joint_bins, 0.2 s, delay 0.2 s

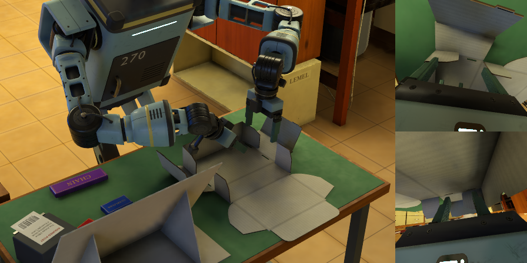R joints 90 25 -73 90 -90 56 -36, 527 29 54, 1 70 -71, -100 2 1, 50. L joints 113 28 -89 89 -92 86 -31, 543 115 81, -2 -6 -100, 100 -3 -2, 103. Torso joints 396. Base. Camera 1732 -1093 1145, -66 53 -54, 63 78 0

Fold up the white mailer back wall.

135 127 120 153 112 128 163 83 128 128 128 128 128 128 128 237 128 128 128 128
